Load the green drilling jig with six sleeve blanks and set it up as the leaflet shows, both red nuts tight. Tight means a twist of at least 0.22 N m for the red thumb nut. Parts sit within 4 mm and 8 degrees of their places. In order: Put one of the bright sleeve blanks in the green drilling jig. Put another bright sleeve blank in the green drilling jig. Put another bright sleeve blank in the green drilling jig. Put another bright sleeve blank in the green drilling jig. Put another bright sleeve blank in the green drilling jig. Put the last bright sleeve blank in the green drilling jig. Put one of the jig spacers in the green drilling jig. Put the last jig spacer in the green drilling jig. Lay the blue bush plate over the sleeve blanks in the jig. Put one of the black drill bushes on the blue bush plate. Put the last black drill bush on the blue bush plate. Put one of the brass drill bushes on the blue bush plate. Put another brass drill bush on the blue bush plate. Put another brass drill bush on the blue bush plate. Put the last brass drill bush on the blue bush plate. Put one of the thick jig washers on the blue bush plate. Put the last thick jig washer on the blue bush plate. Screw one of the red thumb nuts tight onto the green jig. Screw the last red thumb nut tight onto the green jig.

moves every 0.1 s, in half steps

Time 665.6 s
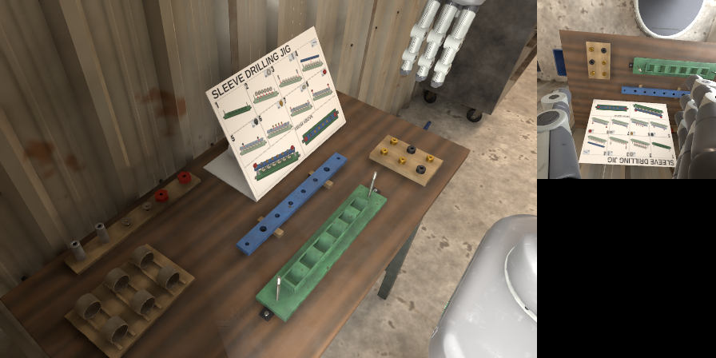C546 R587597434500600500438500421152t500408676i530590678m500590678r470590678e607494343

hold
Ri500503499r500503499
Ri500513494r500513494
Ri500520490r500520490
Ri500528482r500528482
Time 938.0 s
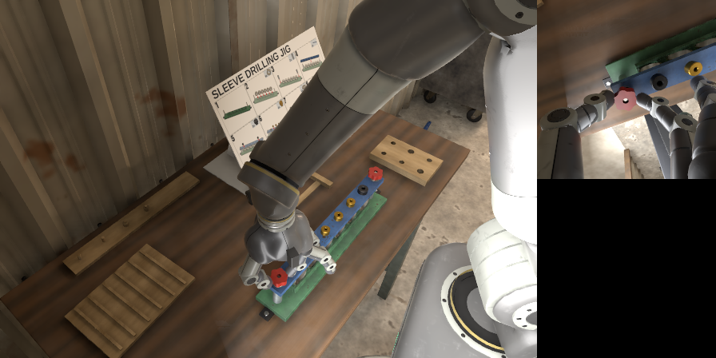C546 R510673357506600502594493534029t500472676i530595676m500524678r470594676e550520326

R502500499502600499500
R502500499500578500500
R500500500500554500500
R500500500499526498500
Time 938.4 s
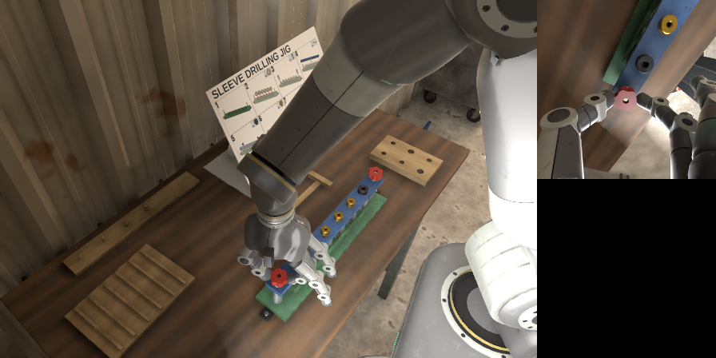C546 R510673357507600499596493472029t500472676i530595676m500524678r470594676e547521324

hold
R500500500500500500500
hold
hold
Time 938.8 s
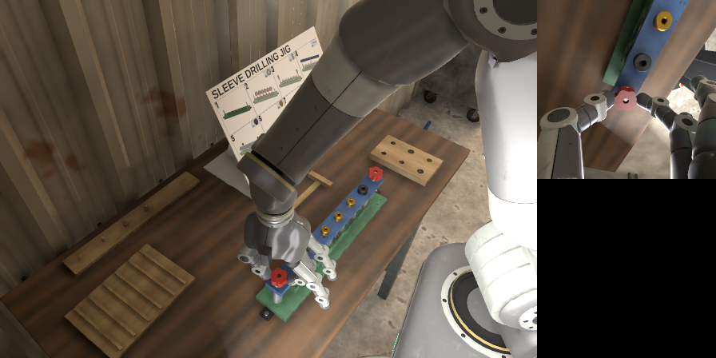C546 R510673357507600498595493470029t500472676i530595676m500524678r470594676e547521324

R502498499t500508498m500489497
Rt500502499m500497499
R500498500500498500500t500499500m500501500
R500496500500492500500t500498500m500502500
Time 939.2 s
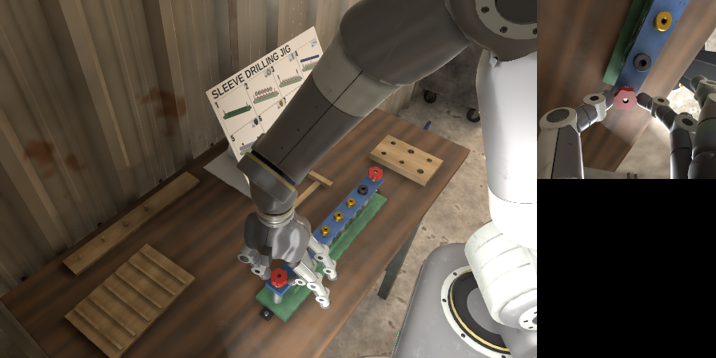C546 R510673357507600498595493470031t500470676i530595676m500525678r470594676e547521324

R500496500500474500500t500497500m500503500
R502496499500450500500t500496500m500503500
R500496500500422500500i500504498m500504500r500504498
R500498500500398500500t500499500i500514493r500514493
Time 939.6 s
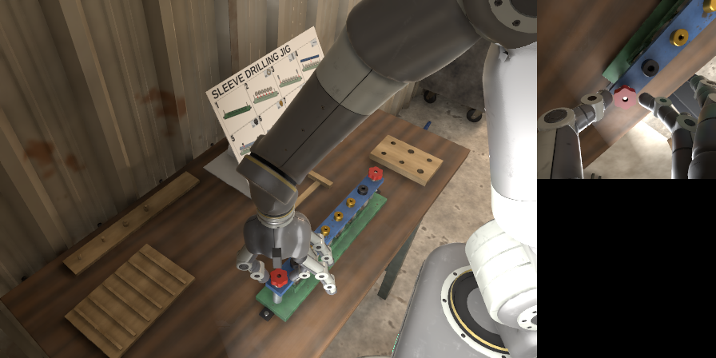C546 R510672357507600501599493508038t500467676i530596676m500528678r470594676e550520325

R501498502499388498500i500517491r500517491
R500498500499386498500i500516490m500501500r500521488
R500500500500390500500i500515489m500501500r500514491
R500500500500392500500i500513490r500512491
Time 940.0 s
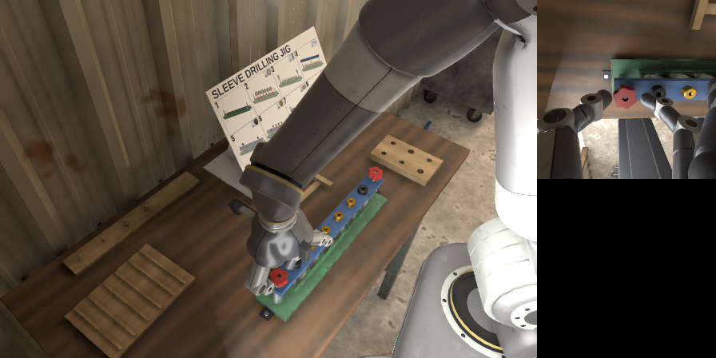C546 R510672357504600506557493582040t500467676i530614665m500530678r470617664e553519327

R500500500498396501500r500507494
R502500499498400501500i500505496r500506495
R500500500500404500500
R500500500500408500500i500501499
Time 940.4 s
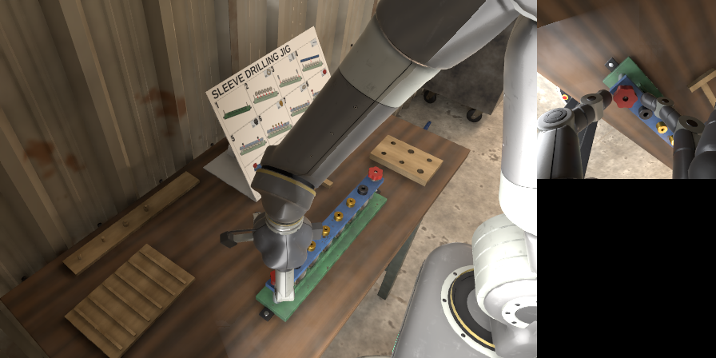C546 R510672357499600507481493598040t500467676i530624657m500531678r470624657e557518330

R500500500500412500500
R501500502500414500500
R501500502499416498500
R500500500497418499500
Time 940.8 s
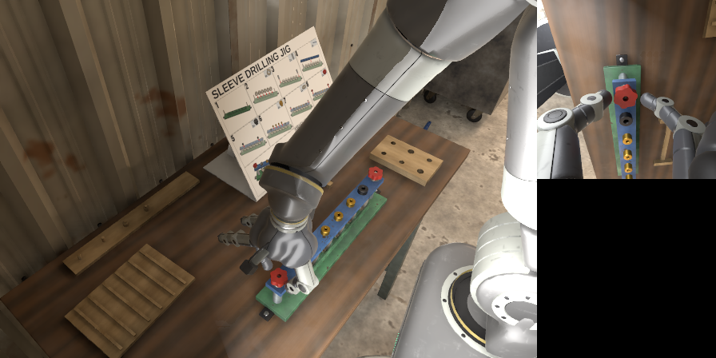C546 R510672357495600505424493564040t500467676i530625657m500531678r470625657e559517333

R500500500498416501500
R500500500500416500500
R500500500500416500500
R500500500498414501500
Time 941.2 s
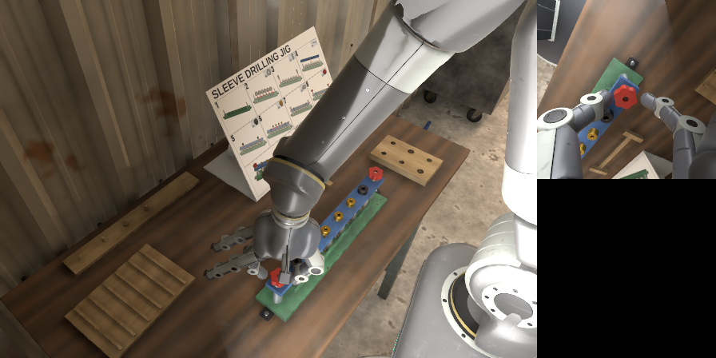C546 R510672357493600501400493504040t500467676i530625657m500531678r470625657e561517337

R501500502497414499500e511504531
R501500502499410498500
R498500501500406500500
R500500500500404500500
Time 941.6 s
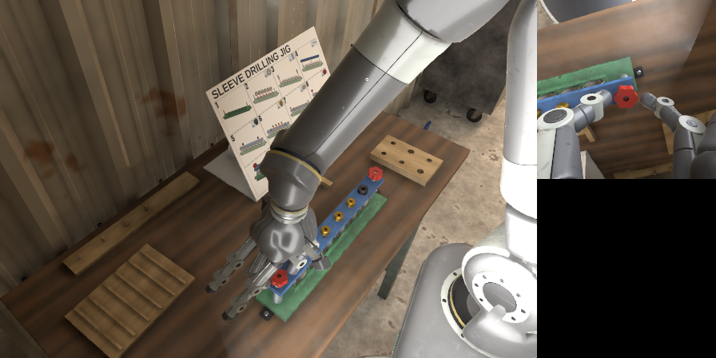C546 R510672357495600496422493438040t500467676i530625657m500531678r470625657e563519344

R500500500500400500500
R500500500498398501500
R500500500498396501500
R500500500500392500500
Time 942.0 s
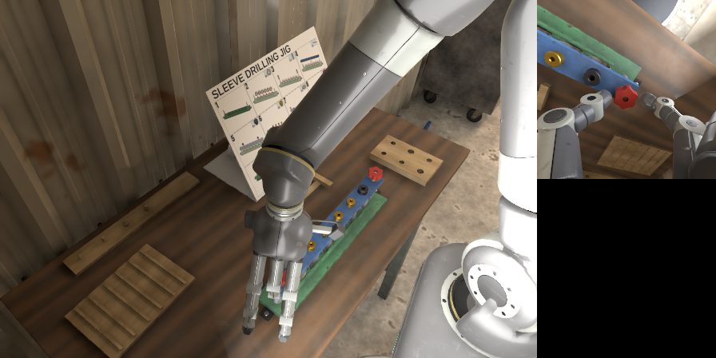C546 R510672356499600493490493401040t500467676i530625657m500531678r470625657e564520350

R500502500500388500500
R500504500500388500500
R500504500500388500500
R500502500500400500500
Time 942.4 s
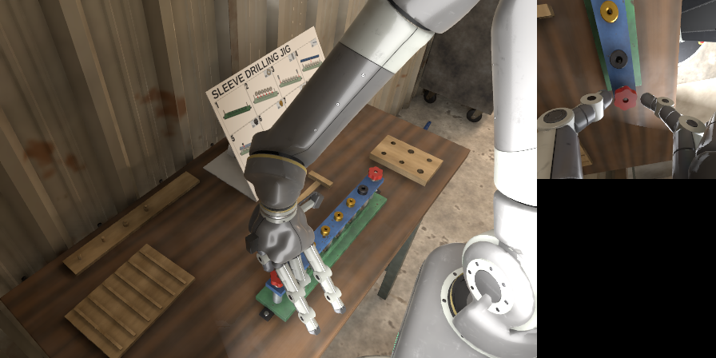C546 R510672357505600495571493430040t500467676i530625657m500531678r470625657e564522356

R500502500500424500500
R500502500502452499500
R500502500502480499500
hold
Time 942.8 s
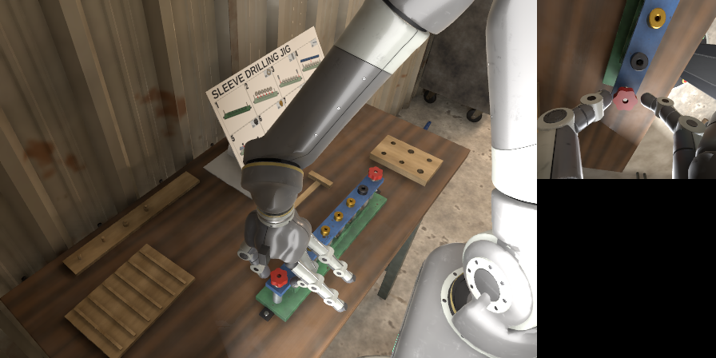C546 R510673357507600498593493463040t500467676i530625657m500531678r470625657e563524359

hold
R500500500500504500500t500504500m500496500
R500500500500506500500t500506500m500495500
R500500500500508500500m500495500
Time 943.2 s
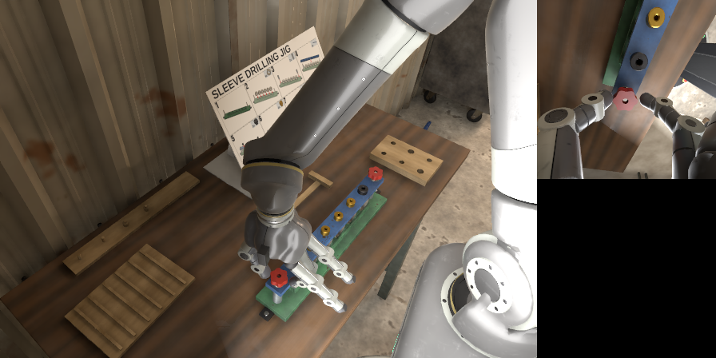C546 R510673357507600498592493462038t500468676i530625657m500529678r470625657e563524359

R500500500500514500500t500501500m500495500
R500500500500524500500m500495500
R500500500500534500500t500503499m500497499
R500500500500552500500t500509498i500496503m500491497r500497502
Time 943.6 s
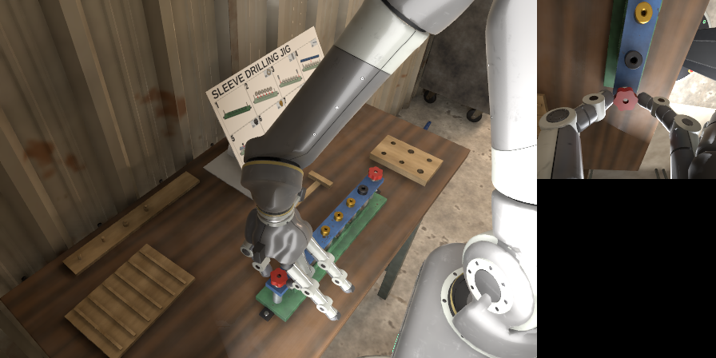C546 R510673357507600497585493449032t500470676i530625657m500525679r470625657e563523358

R500500500500572500500t500513496i500493506m500485494r500493506
R500498500500588500500t500513496i500493506m500483494r500493506
R502498499500600500500t500513496i500492506m500482494r500492506
R502498499500608500500i500492506r500492506
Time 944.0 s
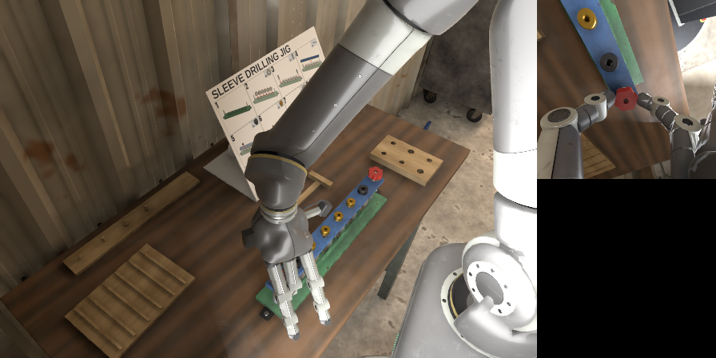C546 R510673357503600493532493405028t500472676i530617663m500524678r470617663e563522354

R500498500500608500500i500492506m500483494r500492506
R500498500500608500500i500492505r500492505
R500498500501606502500i500492505r500492505
R500500500501602502500i500492505r500492505
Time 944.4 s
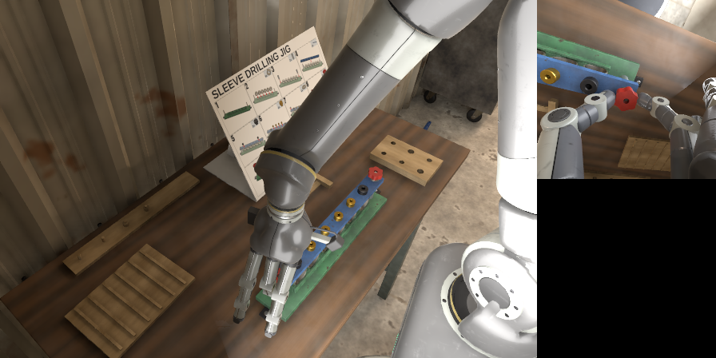C546 R510673357497600494450493414028t500472676i530607670m500524678r470607670e562520347

R500498500500598500500i500492505r500492505
R500498500500596500500i500492504r500493504
R500498500500592500500
R500498500500588500500
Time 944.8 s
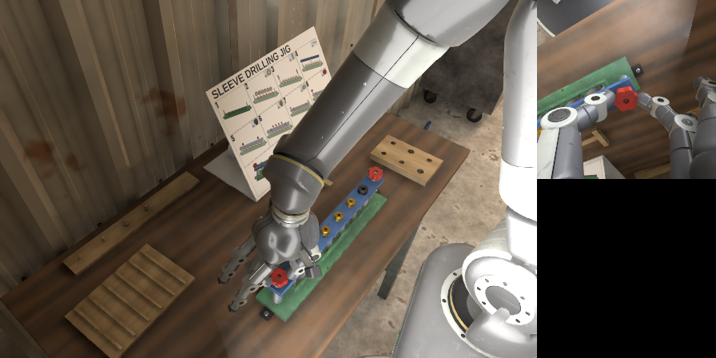C546 R510673357493600497407493463028t500472676i530599675m500524678r470600675e561518341

R500500500500586500500i500497501
R500498500502586499500
R500498500502586499500
R501500502500586500500
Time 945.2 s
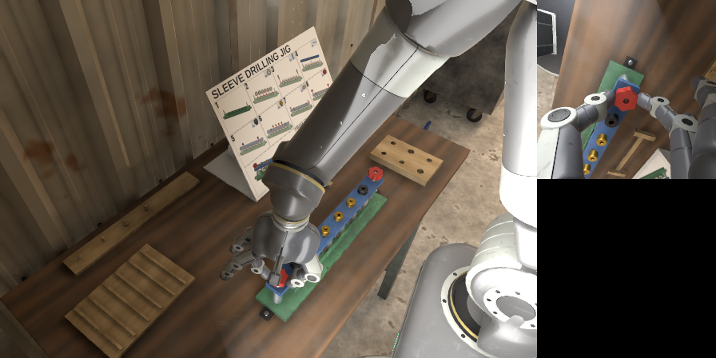C546 R510673357494600503408493537028t500472676i530596676m500524678r470599675e559518336

R501498502500586500500
R501498502500586500500
R501500502500586500500
R501498502502590499500
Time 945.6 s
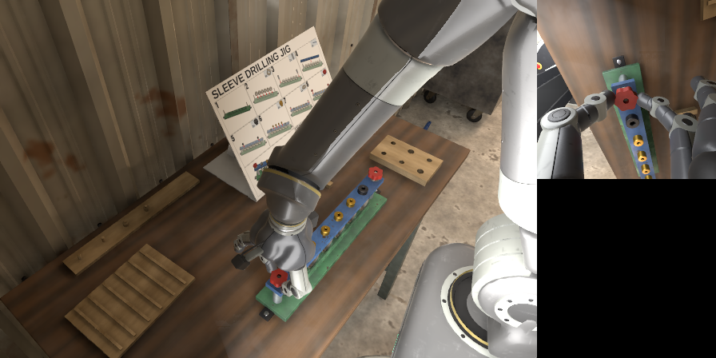C546 R510673357496600506451493587028t500472676i530595676m500524678r470599675e557518332

R501498502502592499500
R501500502500596500500
R501500502500600500500
R503498501502604499500
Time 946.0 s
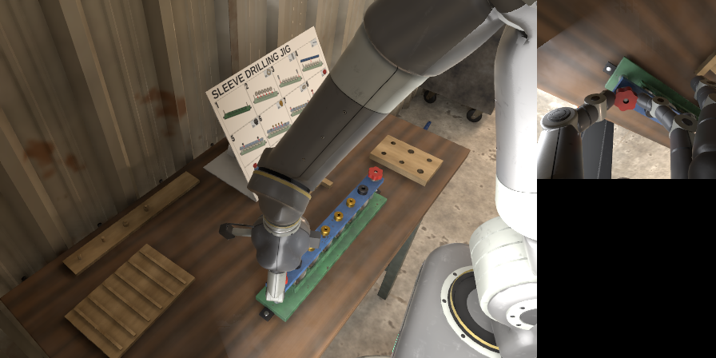C546 R510673357502600506524493597028t500472676i530595676m500524678r470599675e553519328

R503498501502606499500
R503500501500608500500
R503500501500608500500
R503500501502608499500
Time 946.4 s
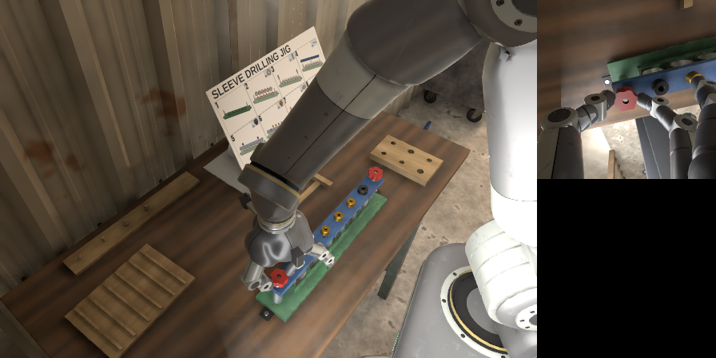C546 R510673357506600503588493547028t500472676i530595676m500524678r470599675e549520325

R503500501502608499500
R502500499500596500500
R502498499500572500500
R502498499499544498500
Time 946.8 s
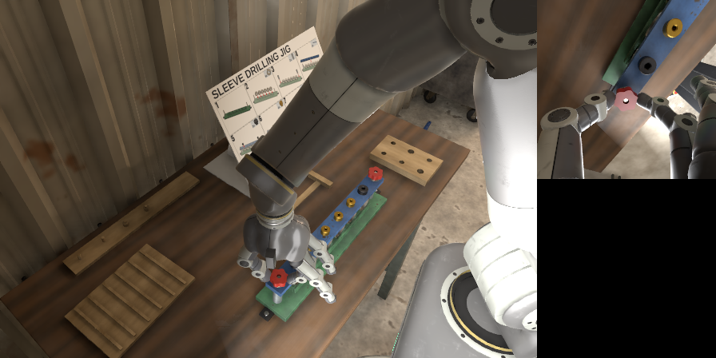C546 R510673357507600499597493478028t500472676i530595676m500524678r470599675e546521322

R502500499499518498500
R502500499500504500500
hold
hold
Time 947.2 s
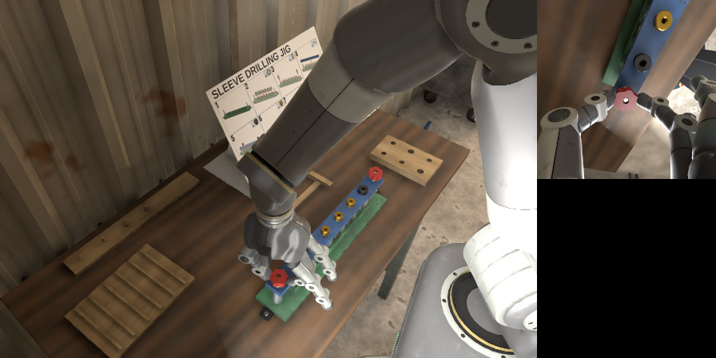C546 R510673357507600498595493469028t500472676i530595676m500524678r470599675e546521322

R502498499t500506498m500491497r500499500
R502498499500498500500t500499500m500499500r500499500
R502498499500496500500t500498500m500502500r500501500
R500496500500492500500t500498500m500503500r500501500
R500496500500474500500t500497500m500504500
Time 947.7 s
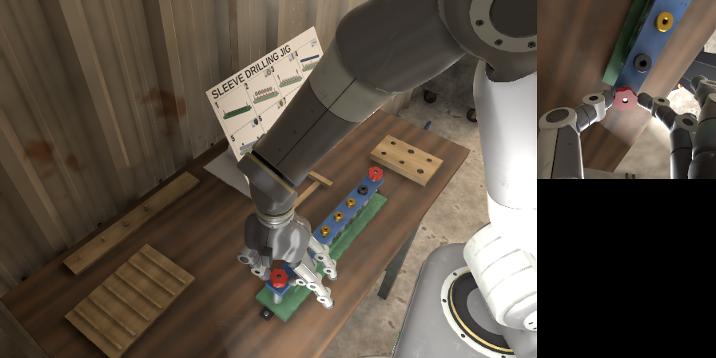C546 R510673357507600498596493472033t500469676i530595676m500525678r470599675e546521322

R500496500500452500500t500497500m500504500
R500496500500426500500t500497500
R500496500500404500500t500499500i500505497m500503500r500504497
R500498500499396498500i500516491r500514492
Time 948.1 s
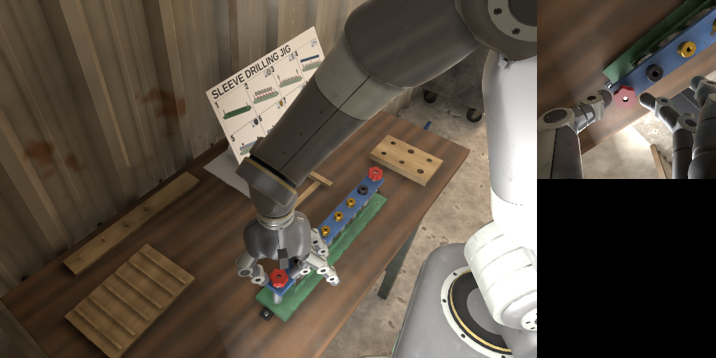C546 R510672357507600502596493527039t500466676i530596675m500529678r470599675e549520323

R500500500499396498500i500520488r500516490
R500500500500396500500i500519488r500515490
R500500500498396501500i500512491
R502500499498398501500i500509493r500508494
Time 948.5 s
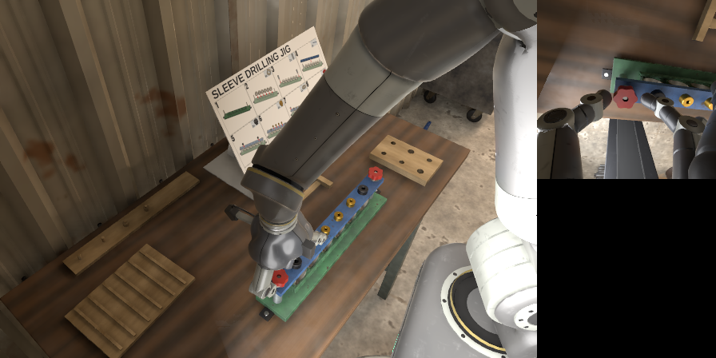C546 R510672357504600506545493589041t500467676i530617663m500531678r470614666e552519326

R501500502500398500500i500507495
R500498500500400500500i500504497r500505496
R500500500500404500500i500502498r500505496
R501500502500408500500r500505496
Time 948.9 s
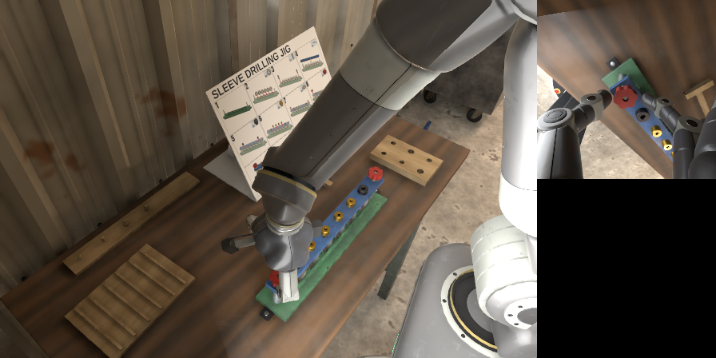C546 R510672357498600507470492595041t500467676i530622659m500531678r470619662e556518329

R500500500497412499500i500504496r500505496
R500500500497414499500i500505496r500504496
R500500500500416500500
R500500500500418500500i500505496
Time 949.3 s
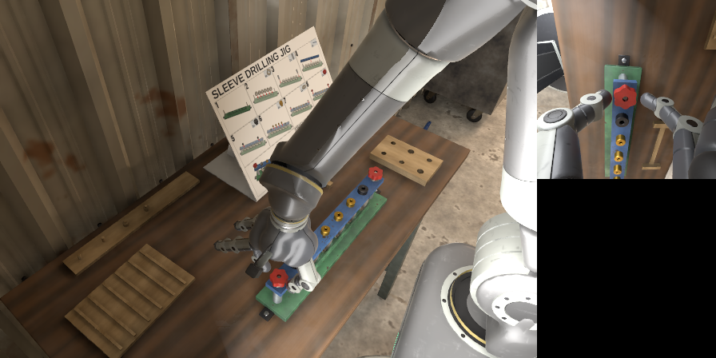C546 R510672357494600504416493554041t500467676i530623658m500531678r470624658e559518333

R502500499500418500500i500501498
R501500502498416501500
R501500502498416501500i500501499
R500500500500416500500i500505496
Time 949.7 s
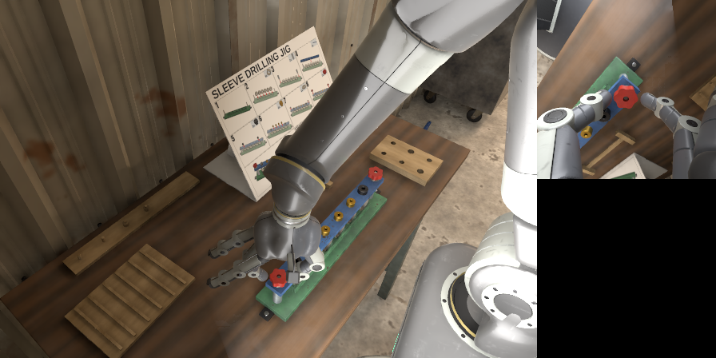C546 R510672357493600499401493492041t500467676i530621661m500531678r470625657e561518338

R500500500500414500500i500505496
R500500500499410498500
R498502501499406498500e503506536
R498504501500402500500
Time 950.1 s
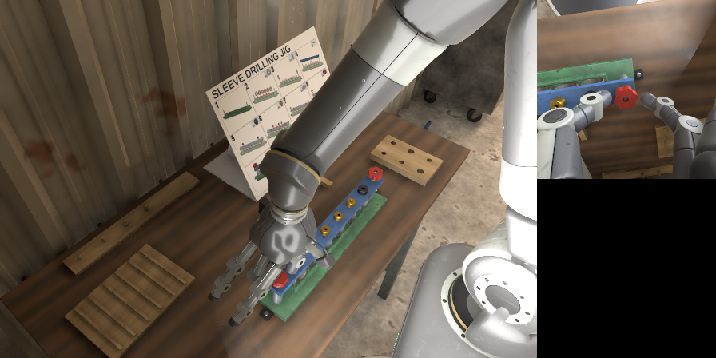C546 R510672356495600495429493429041t500467676i530624658m500531678r470625657e562519344

R501504502498400501500
R500502500498414501500
R500502500500436500500
R500502500500464500500
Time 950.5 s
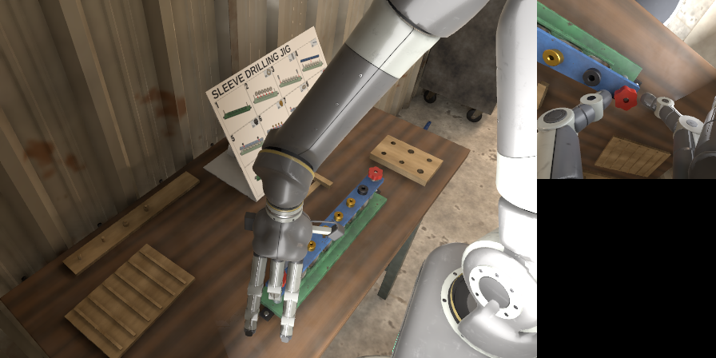C546 R510673357499600493488493401041t500467676i530624658m500531678r470625657e562520350

hold
R500500500500500500500
hold
Rt500504500i500501499m500497500
R500500500500502500500t500506500m500495500
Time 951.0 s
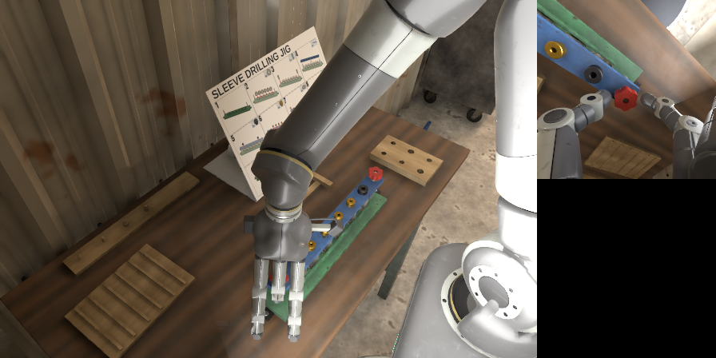C546 R510673357499600493492492401041t500467676i530624658m500531678r470625657e562520350

R500500500500504500500m500495500
R500500500500508500500t500506500m500495500
R500500500500512500500t500501499m500495500
R502500499500520500500t500504498m500495498r500499501
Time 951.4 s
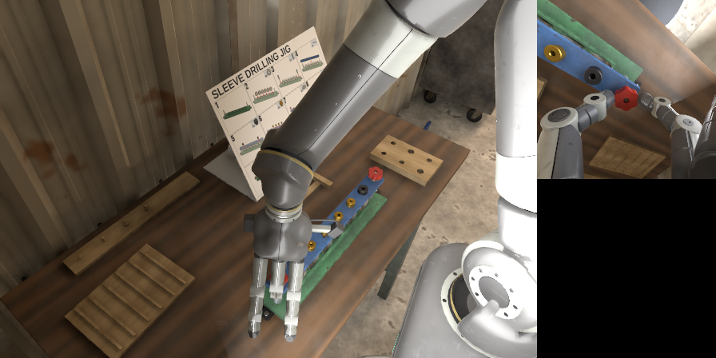C546 R510673357499600493487493401032t500471677i530623659m500526679r470625657e562520350

R502500499500532500500t500514495i500499501m500481493r500495505
R500500500500550500500t500523491i500495504m500469486r500493506
R500500500500566500500t500526490i500491507m500464483r500493506
R500498500500582500500i500491507r500492506
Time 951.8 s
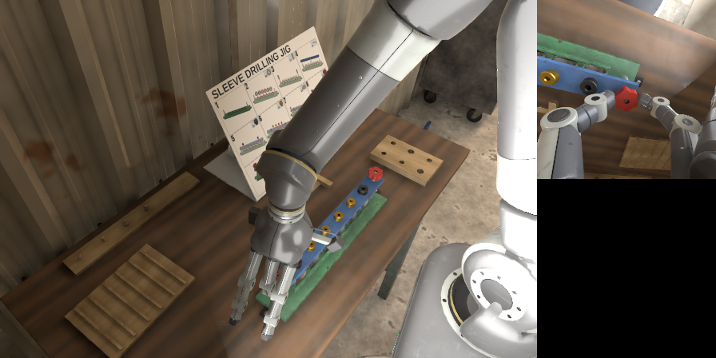C546 R510673357496600493451493413027t500473675i530618663m500524677r470619662e562520347

R500498500500592500500i500492506r500492506
R500498500502594499500i500492505r500492506
R499498498502592499500i500492505r500492505
R500498500500588500500i500493505r500492505
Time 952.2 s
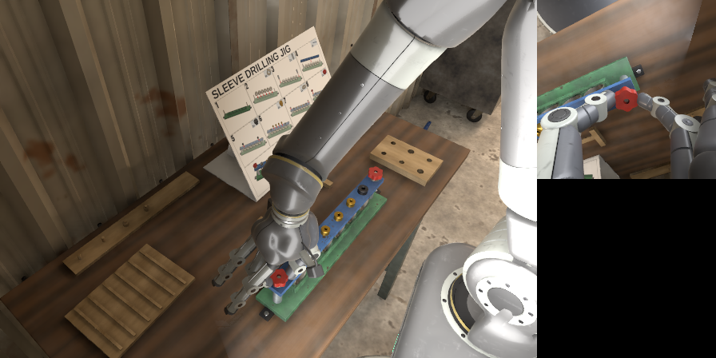C546 R510673357494600498406493467027t500473675i530608670m500524677r470610669e560518341

R500498500500586500500i500492505r500492505
R500498500500586500500i500495503r500492504
R500498500500586500500i500501499r500494503
R498498501502586499500i500501499r500496502
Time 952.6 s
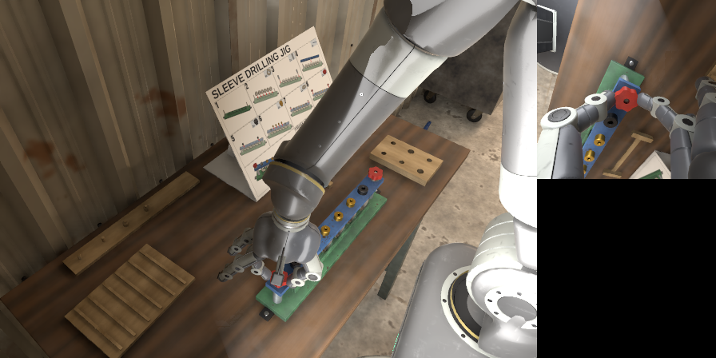C546 R510673357493600502406493533027t500474675i530602674m500524677r470600674e559518336

R498498501502586499500i500499500r500495502
R500498500503586501500
R501498502501588502500i500496502
R501498502500590500500i500496502r500498501
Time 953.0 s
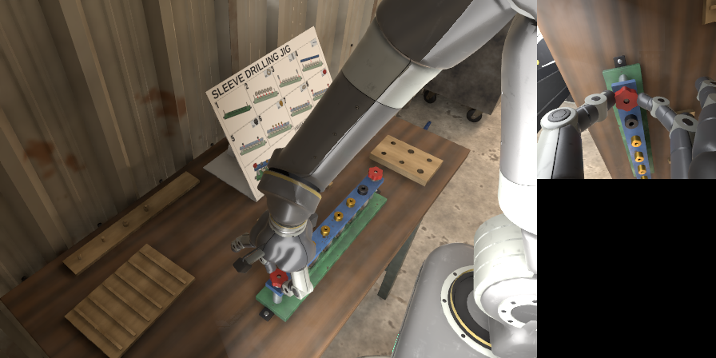C546 R510673357496600506448493585027t500473675i530601674m500524677r470595676e556518331

R501498502500594500500
R501500502502598499500
R501498502502594499500i500498501
R501498502500586500500
